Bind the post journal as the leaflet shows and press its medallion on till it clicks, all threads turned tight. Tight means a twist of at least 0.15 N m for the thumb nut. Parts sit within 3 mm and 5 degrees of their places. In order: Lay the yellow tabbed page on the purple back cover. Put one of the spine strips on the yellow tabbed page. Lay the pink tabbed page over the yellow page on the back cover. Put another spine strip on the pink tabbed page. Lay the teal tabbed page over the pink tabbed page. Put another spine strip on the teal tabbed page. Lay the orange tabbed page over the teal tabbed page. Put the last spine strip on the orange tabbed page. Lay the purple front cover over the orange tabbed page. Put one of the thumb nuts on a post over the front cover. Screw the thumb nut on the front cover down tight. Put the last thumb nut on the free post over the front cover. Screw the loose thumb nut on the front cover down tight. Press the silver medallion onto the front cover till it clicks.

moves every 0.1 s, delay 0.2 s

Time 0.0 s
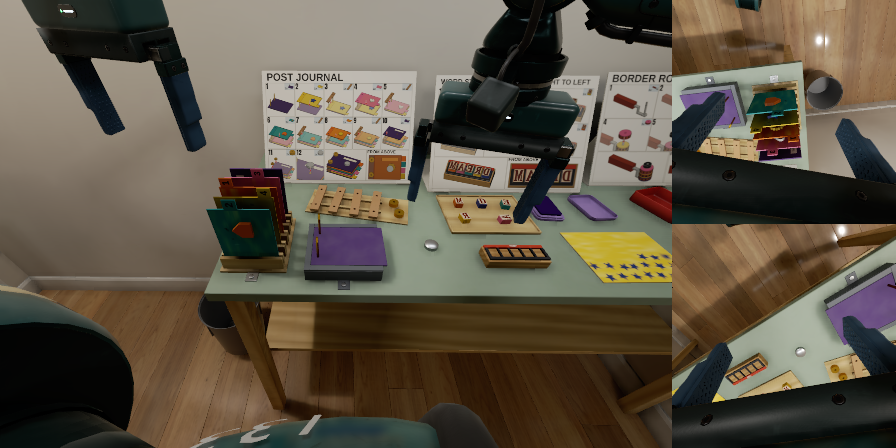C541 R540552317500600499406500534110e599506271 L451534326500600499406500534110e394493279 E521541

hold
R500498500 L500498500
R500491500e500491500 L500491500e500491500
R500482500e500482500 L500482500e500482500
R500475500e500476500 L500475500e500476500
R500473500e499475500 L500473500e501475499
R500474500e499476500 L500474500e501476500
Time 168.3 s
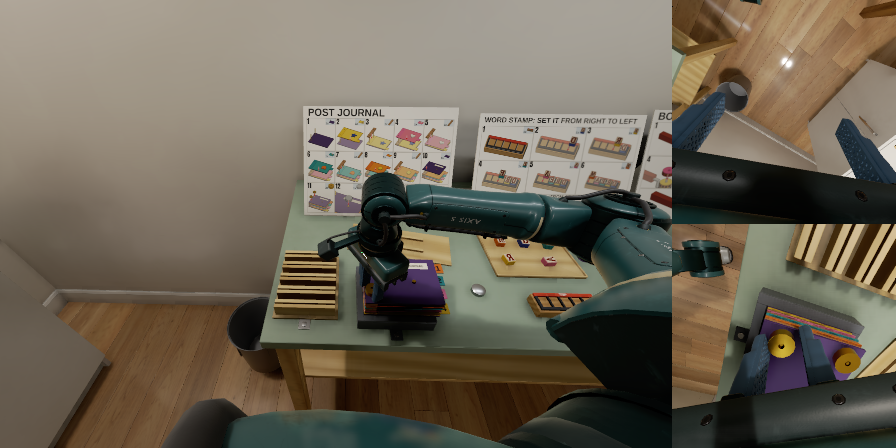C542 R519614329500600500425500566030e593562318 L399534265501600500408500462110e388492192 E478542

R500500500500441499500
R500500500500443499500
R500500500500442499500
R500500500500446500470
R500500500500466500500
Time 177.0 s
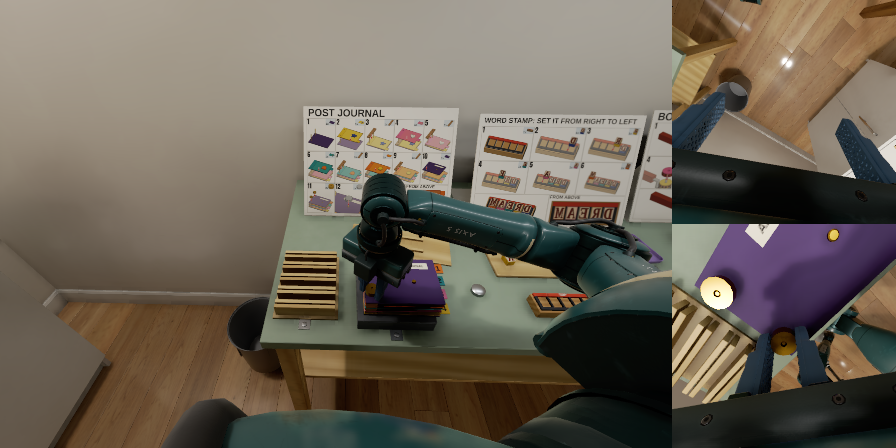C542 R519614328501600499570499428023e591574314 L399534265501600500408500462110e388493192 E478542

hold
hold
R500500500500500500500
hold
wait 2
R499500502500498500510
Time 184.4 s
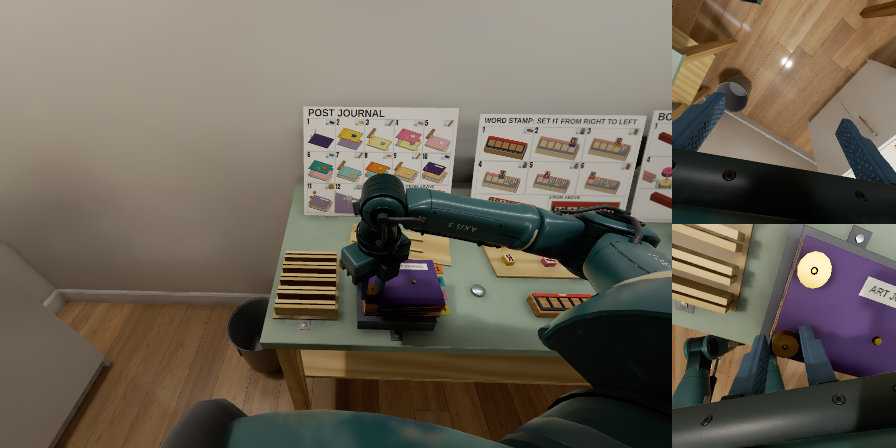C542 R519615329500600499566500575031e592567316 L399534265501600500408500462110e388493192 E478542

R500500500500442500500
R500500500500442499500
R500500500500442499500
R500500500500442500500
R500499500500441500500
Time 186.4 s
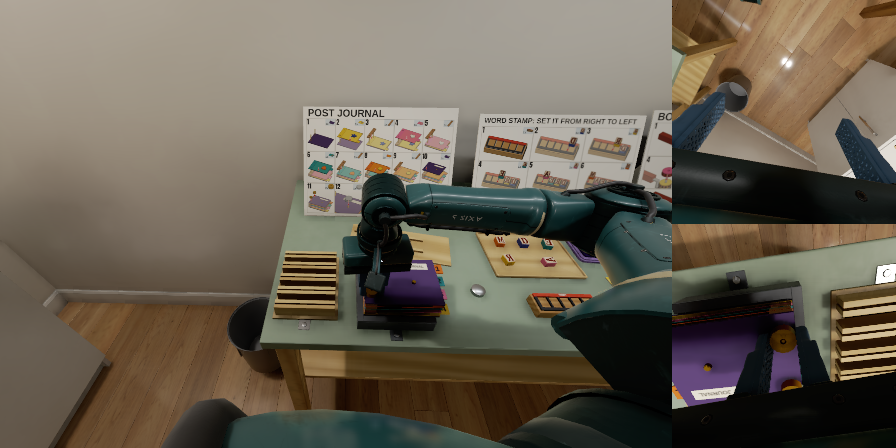C542 R519615329501600500403501524024e593560318 L399534265501600500408500462110e388493192 E478542

R497500500500558501500
R497500500500556502500
R497500500501543502500
R497500501501529502500
R497500501501520501500
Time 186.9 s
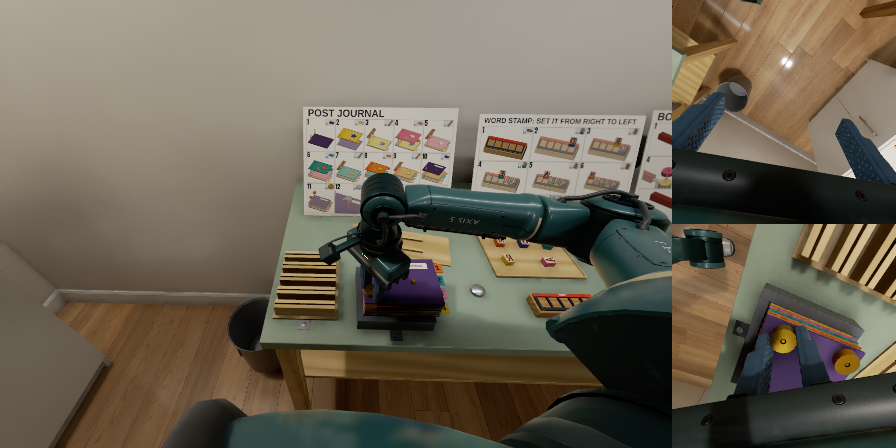C542 R519615328501600499459501591024e593563317 L399534265501600500408500462110e388493192 E478542

R497500501501519501500
R497500501501519501500
R497500501501522502500
R497500502501535502500
R497500502501549502500e500503499
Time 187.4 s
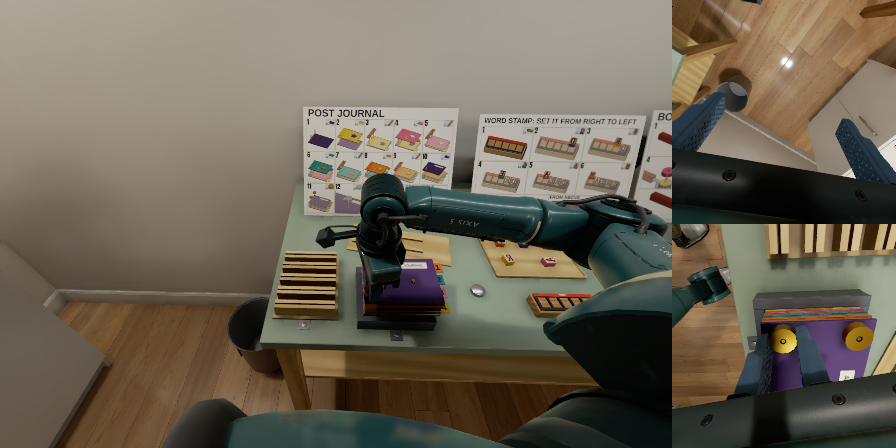C542 R519615328501600499490501600024e593565317 L399534265501600500408500462110e388493192 E478542

R498500502501557501500
R498500503501558501500
R498500503501558501500
R499500503501556501500
R499500502501544501500
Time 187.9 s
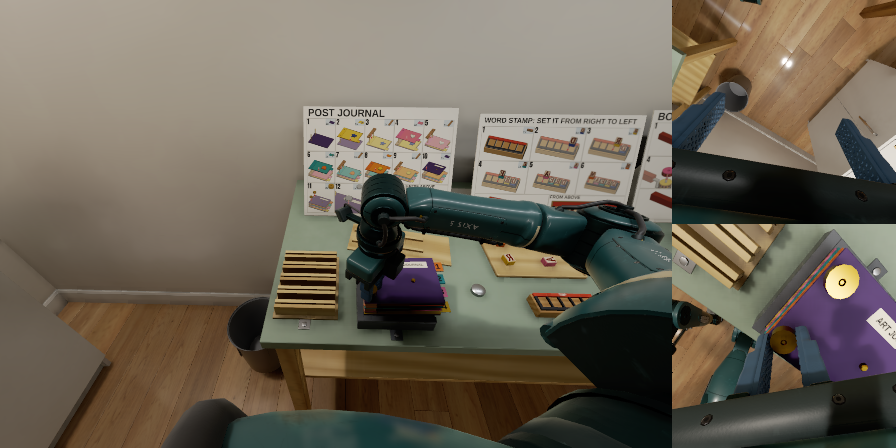C542 R519614328501600500576500565023e592567316 L399534265501600500408500462110e388493192 E478542

R499500501500529501500
R499500501500521500500
R499500501500519500500
R500500500500496500500
hold
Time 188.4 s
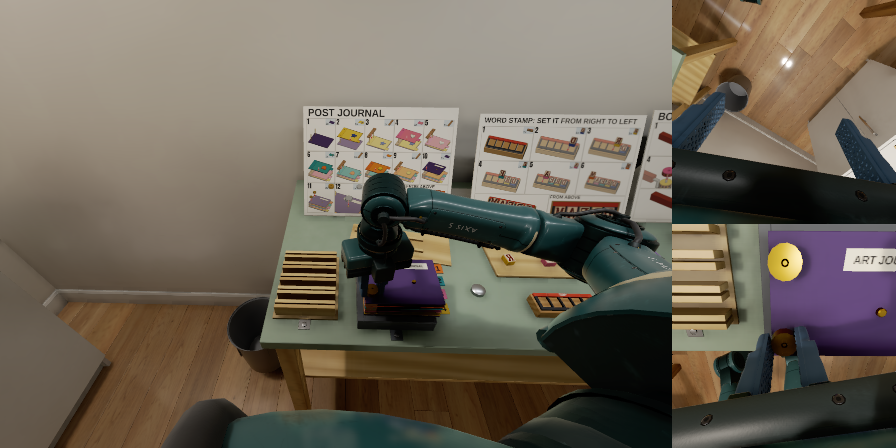C542 R519614328501600499599500515023e592569315 L399534265501600500408500462110e388492192 E478542

hold
hold
hold
R500500500500508500500
R500500500500515500500
R500500500500513500500
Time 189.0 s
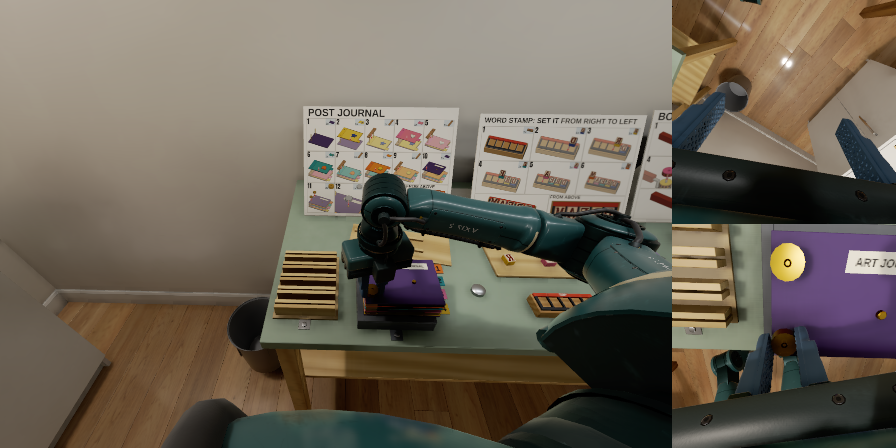C542 R519615328500600500598500521022e592569315 L399534265501600500408500462110e388492192 E478542

hold
hold
R500500500500501500511
hold
hold
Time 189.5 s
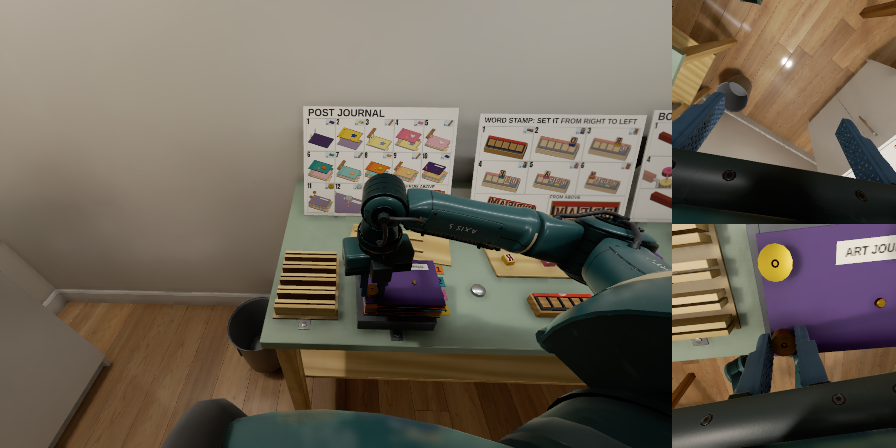C542 R519615328500600499599500510027e592570315 L399534265501600500408500462110e388492192 E478542

hold
hold
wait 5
R500489500
R503479501500500500513
R519476504
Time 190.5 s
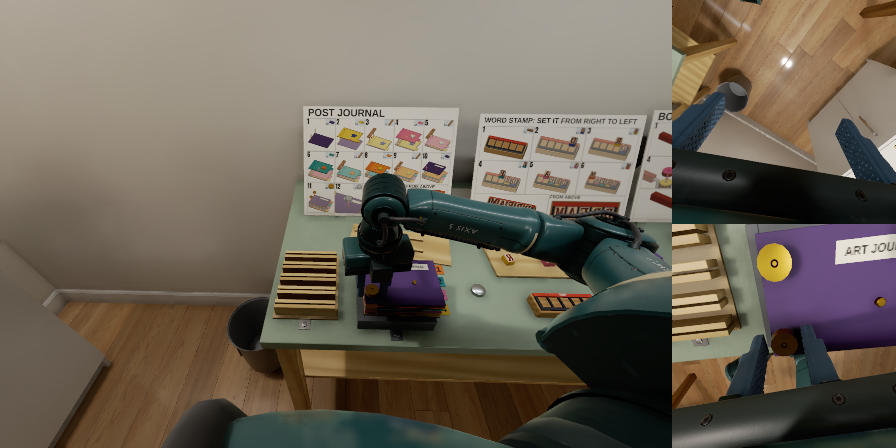C542 R519612328500600500600500510035e592569315 L399534265501600500408500462110e388493192 E478542

R536482507
R549486510
R554489510
R556492511
R556494511
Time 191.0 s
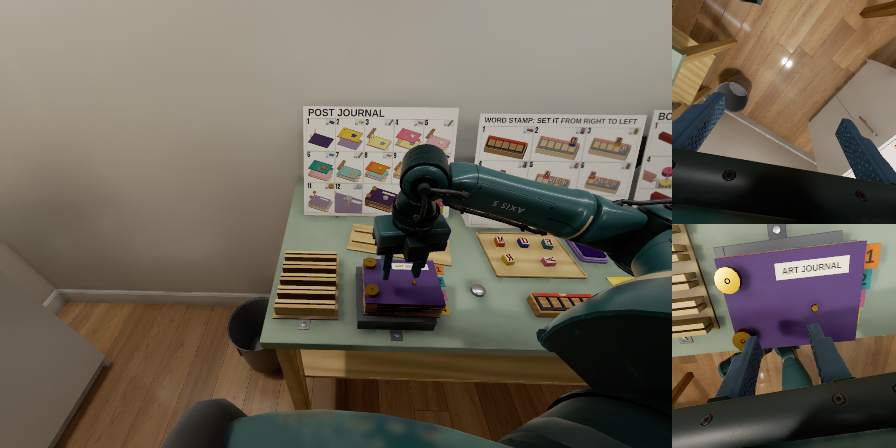C542 R540603333500600499600500510046e608558307 L399534265501600500408500462110e388493192 E478542

R556500511
R555506511
R553517511
R548526510500499500500
R543533509
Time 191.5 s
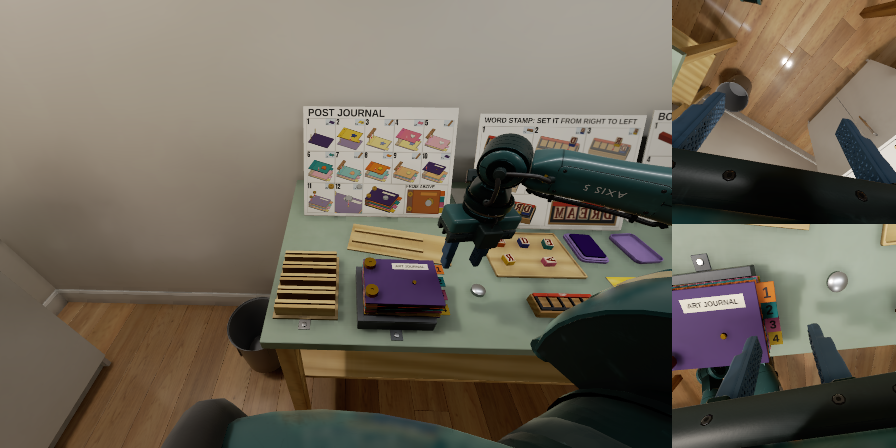C542 R566606338500600499600500509046e623541290 L399534265501600500408501462110e388493192 E478542

R537534508
R524524505
R510511502
hold
R500500500
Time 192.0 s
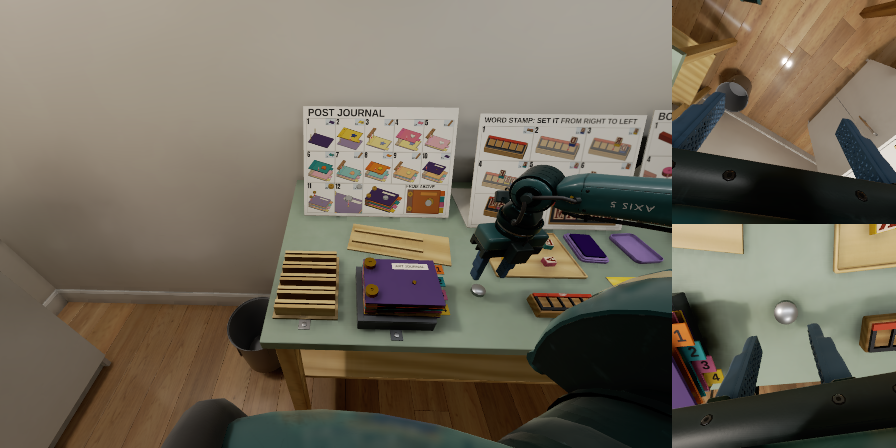C542 R581619341500600499599500510046e625537286 L399534265501600500408500462110e388493192 E478542

R500500500
hold
R500502500
R500513501
R501525502
R501529502
R501525501
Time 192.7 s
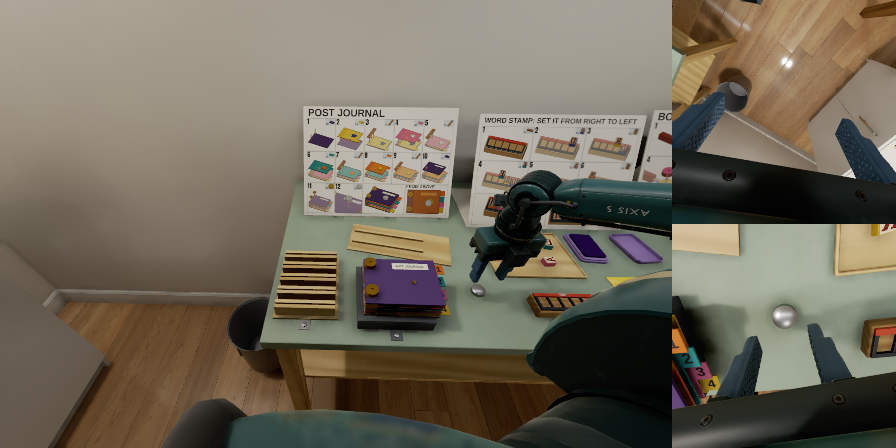C542 R582624342500600499599500510046e624539288 L399534265501600500408500462110e388493192 E478542

R500520500501500500500
R500517500
R500510501
hold
hold
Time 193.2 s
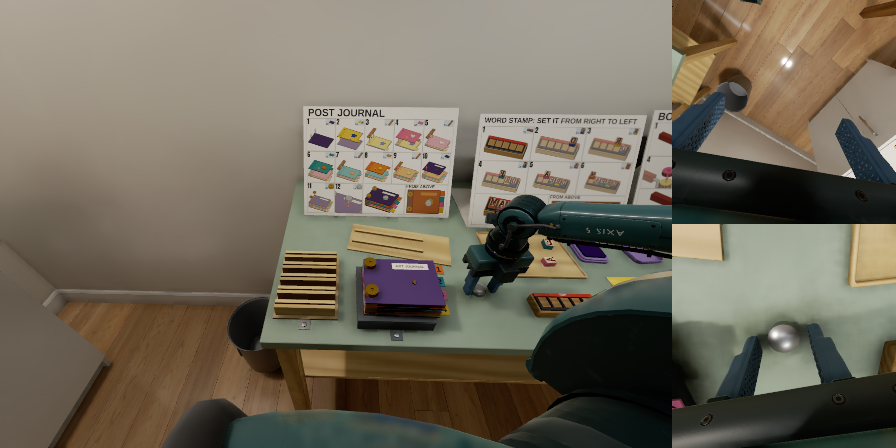C542 R582634342500600500599500510046e623544290 L399534265501600500408500462110e388493192 E478542

hold
R501499502
R501499504500500500460
R501499503500500500460
R500500501500500500460
R500500500500500500462
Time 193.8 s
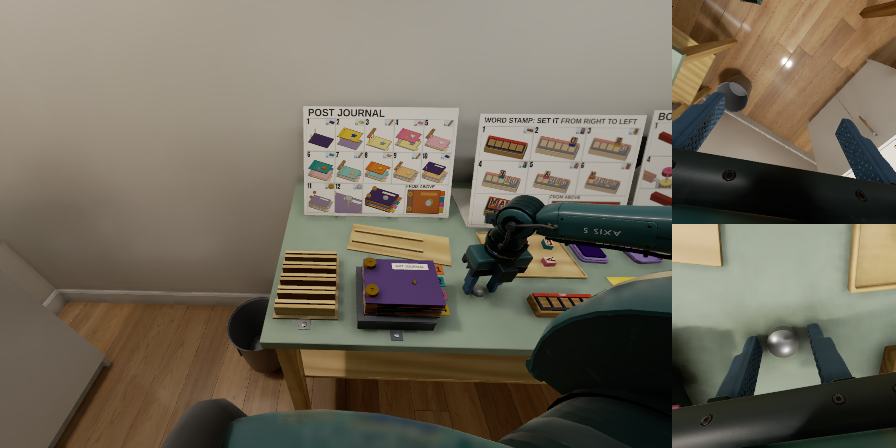C542 R582634343500600500599500510038e623544290 L399534265501600500408500462110e388493192 E478542

hold
hold
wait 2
R497485499
R494469497
R485460494
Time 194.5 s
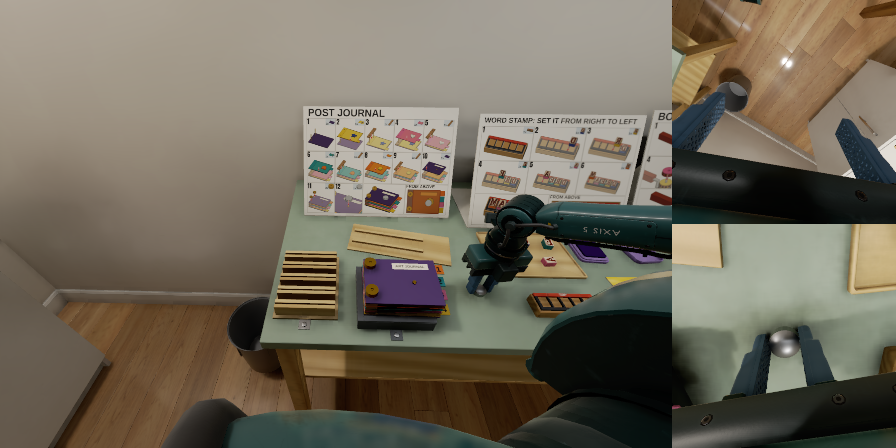C542 R581630343500600500599500510029e623543290 L399534265501600500408500462110e388492192 E478542

R476459490
R471460488
R470462488
R466466486
R462473485
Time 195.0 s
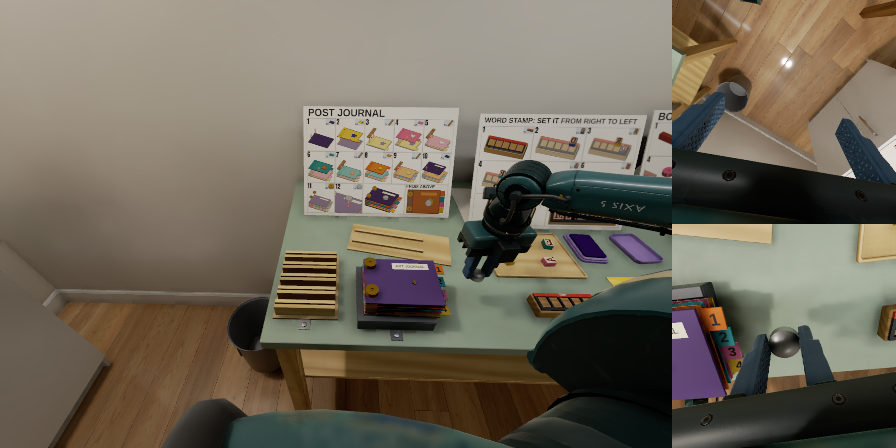C542 R568609338500600500599500510029e624539288 L399534265501600500408500462110e388492192 E478542

R458486484
R456500483e484527524
R456511483e480528526
R461515485e479528523
R474512490
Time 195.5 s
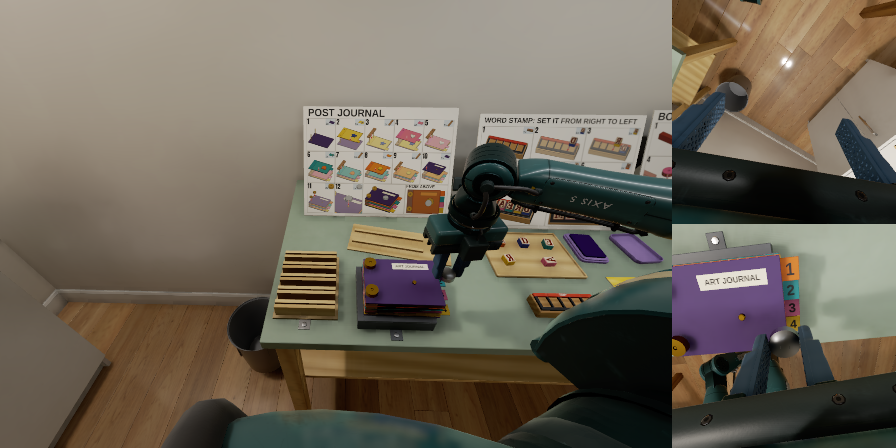C542 R549606330500600500599500510029e617550299 L399534265501600500408500462110e388492192 E478542

R489506495500501501500
R497501499
R500500500
hold
hold
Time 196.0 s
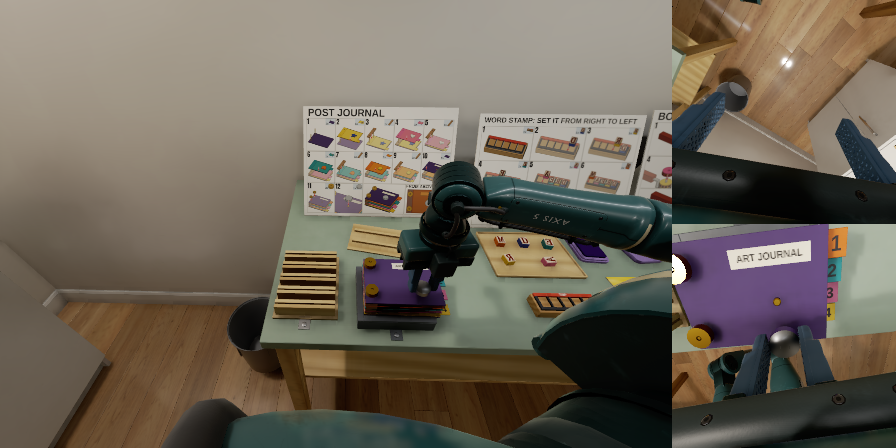C542 R542609327499600500600501510029e613555302 L399534265501600500408500462110e388492192 E478542

R499504514
R498508526
R497510523
R499510511
R500506503501500499500
hold
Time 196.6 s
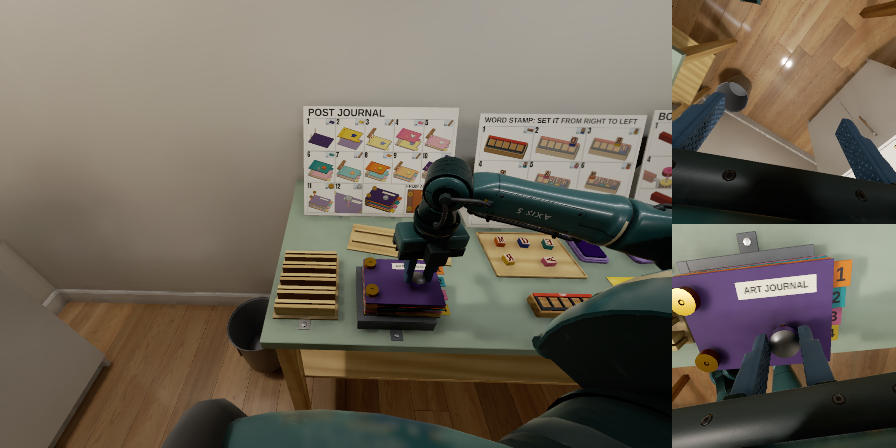C542 R541612335499600500600501510029e610558304 L399534265501600500408500462110e388492192 E478542

hold
hold
R500500500
R500502500
R500505500
R500506500
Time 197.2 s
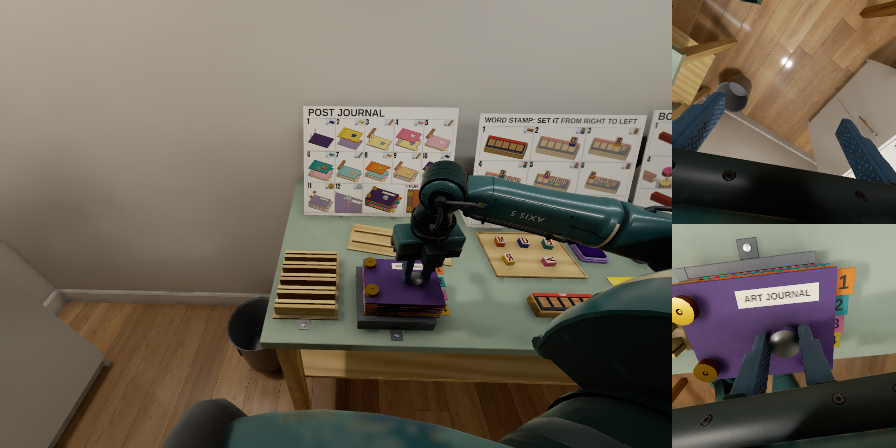C542 R541613335500600500600500510029e610559305 L399534265501600500408500462110e388492192 E478542

R500506500
R500506500
R500509500
R500511500
hold
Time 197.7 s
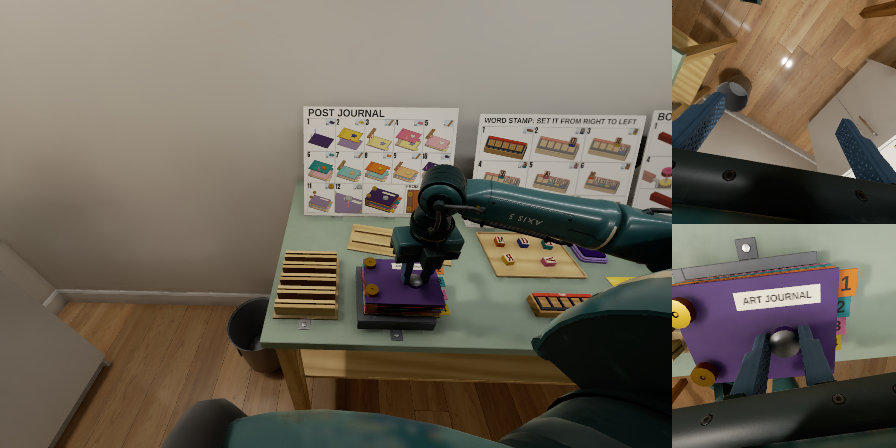C542 R541615336500600501600500510029e610560305 L399534265501600500408500462110e388493192 E478542

hold
hold
R500503500
R500498500500500500500
R500497500
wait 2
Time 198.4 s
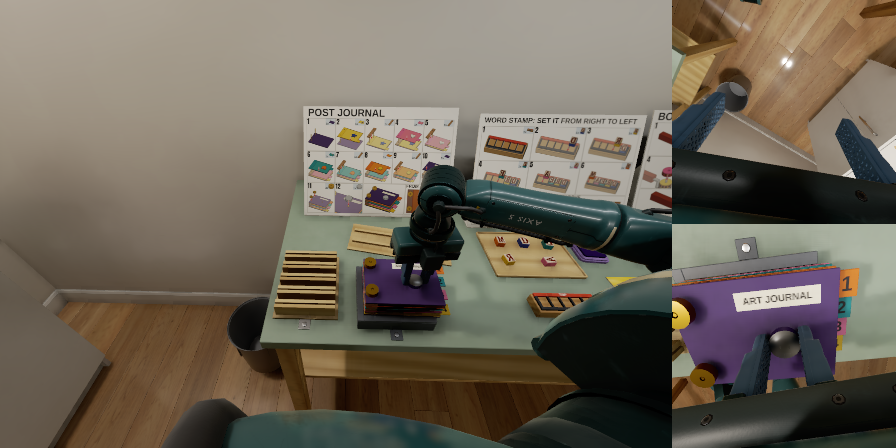C542 R541615335500600501600500510029e610559304 L399534265501600500408500462110e388492192 E478542

hold
R500499500
R499500500500500501511
hold
R500500500
hold
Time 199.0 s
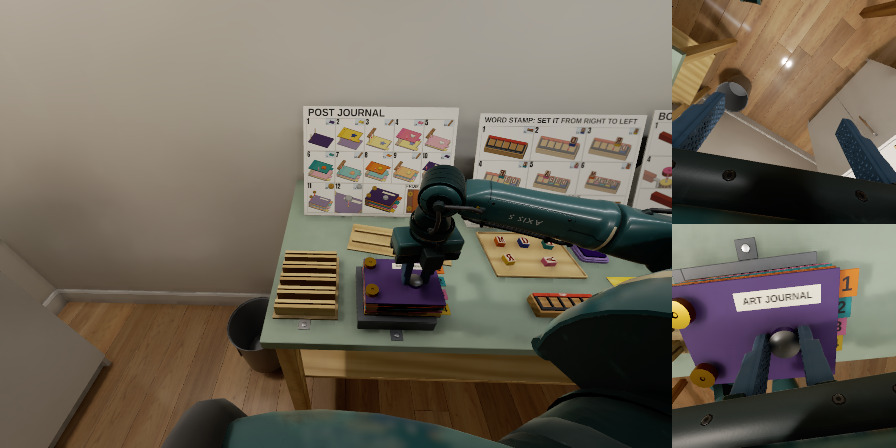C542 R541615335500600501600500510029e610560305 L399534265501600500408500462110e388492192 E478542

hold
hold
hold
hold
R500497500
R500483499
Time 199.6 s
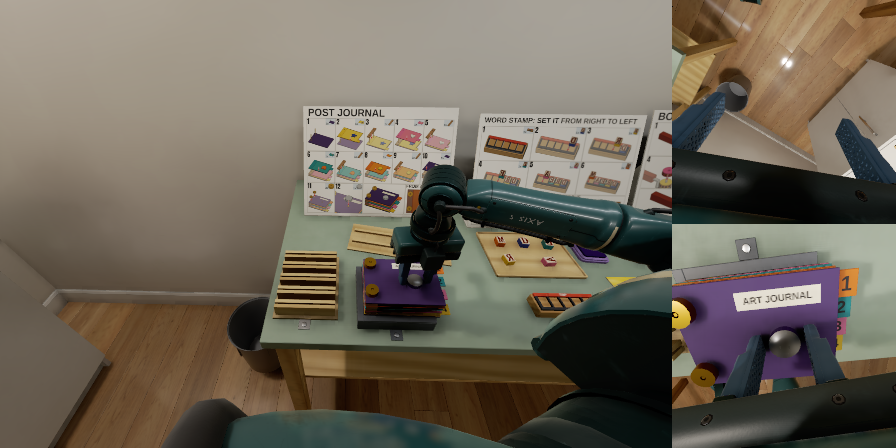C542 R541615335500600501600500510040e610559305 L399534265501600500408500462110e388492192 E478542

R503468498500500500530
R515464493
R528467488500500499500
R538471483
R542474480
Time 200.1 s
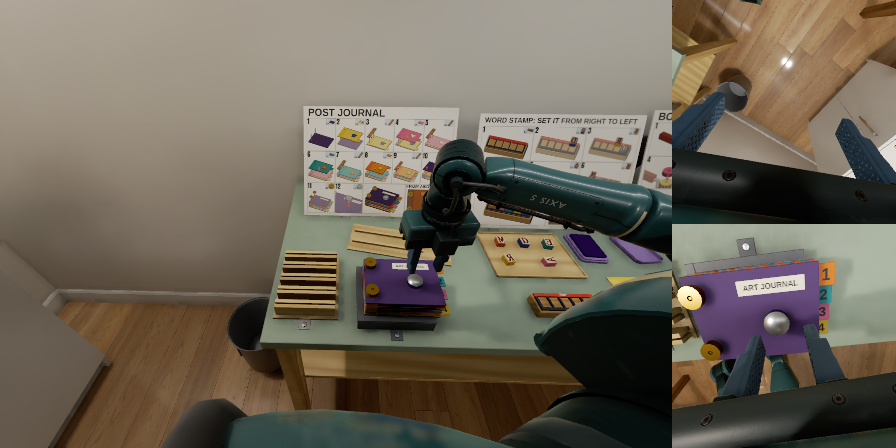C542 R549599332500600501600500509040e615552301 L399534265501600500408500462110e388492192 E478542

R543477479
R543477479
R543477480
R540478481e507460445
R527486487
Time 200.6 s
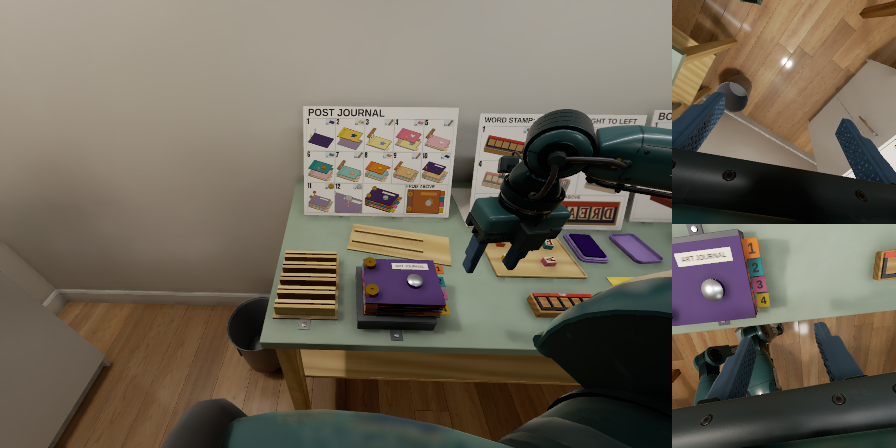C542 R571587322500600501600500509070e628526276 L399534265501600500408500462110e388493192 E478542

hold
hold
R500500501
hold
hold
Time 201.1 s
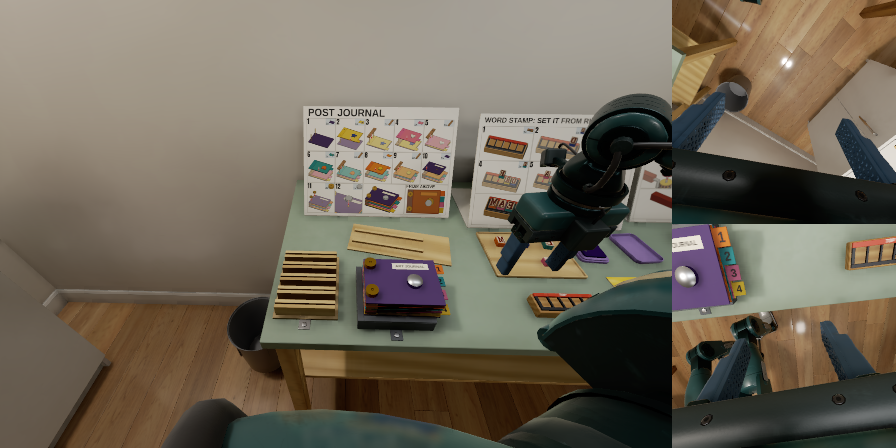C542 R576585319500600501600500509070e628520266 L399534265501600500408500462110e388492192 E478542

hold
hold
hold
hold
hold
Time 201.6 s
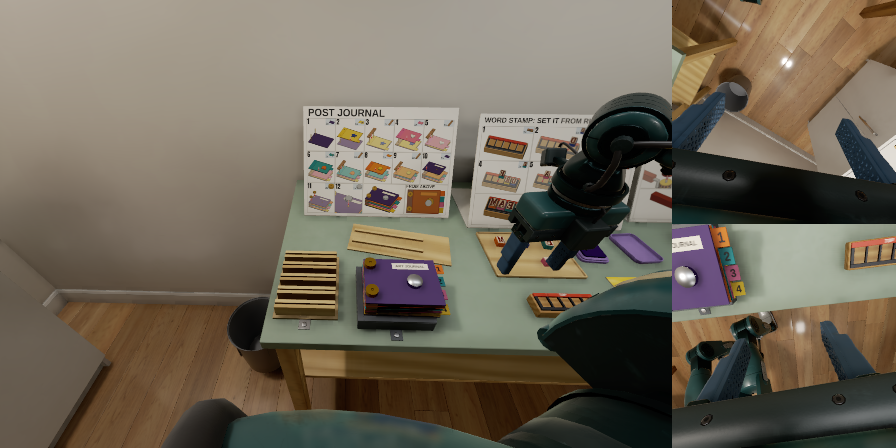C542 R576584319500600501600500509070e628520266 L399534265501600500408500462110e388492192 E478542

hold
hold
hold
hold
hold
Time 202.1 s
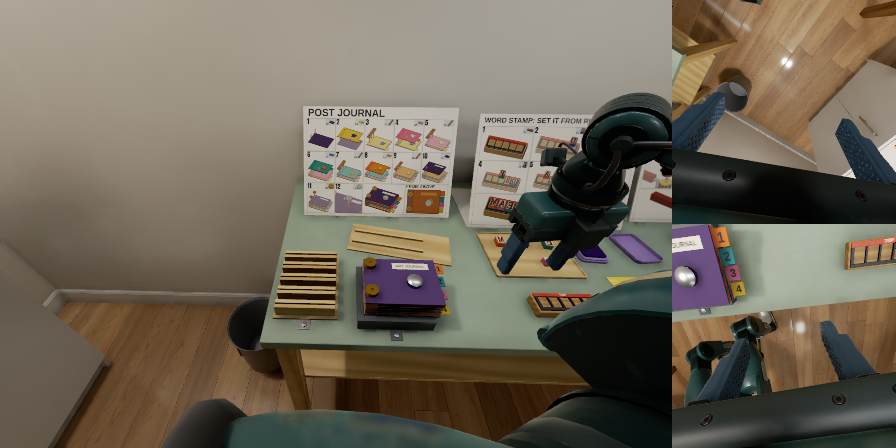C542 R576584319500600501600500509070e628520266 L399534265501600500408500462110e388493192 E478542

done
